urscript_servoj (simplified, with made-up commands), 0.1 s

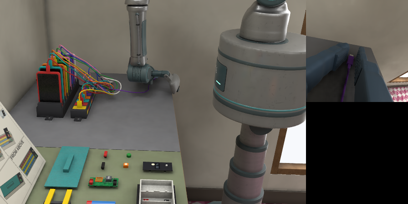R joints 12 80 103 -85 71 -2, 377 -315 25, -29 -90 -33, -96 28 9, 17. Torso joints 325. Base. Camera 444 1160 539, -4 -91 -40, -100 2 4
servoj([0.2149, 1.3938, 1.7993, -1.4887, 1.2336, -0.0422])
rq_move(206)
set_torso([0.325])
set_base([0.000, 0.000, 0.0000])

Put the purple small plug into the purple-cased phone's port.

servoj([0.2151, 1.4108, 1.7834, -1.4899, 1.2319, -0.0413])
set_base([0.000, 0.000, -0.0002])
